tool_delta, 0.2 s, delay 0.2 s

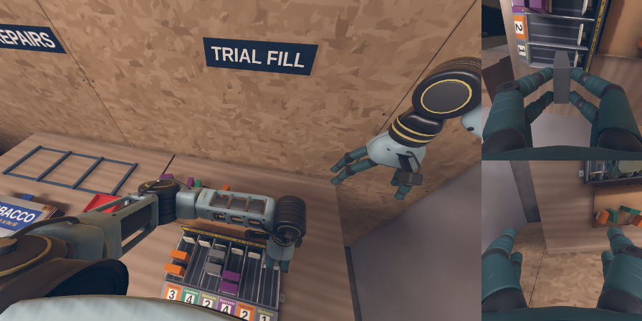R 287 343 238, 0 100 0, -95 0 30, 112, tips 19 -66 131, 19 66 131, -19 66 131, -19 -66 131. L 99 582 140, -2 100 -10, 13 10 99, 17, tips 19 17 130, 19 -17 130, -19 -17 130, -19 16 131. Base. Head 17 49. Camera 785, 0 75 66, 100 0 0

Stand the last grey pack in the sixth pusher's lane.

R500500500 L494476503503501509485t500494498i500510497m500510497r500490497 B500500500
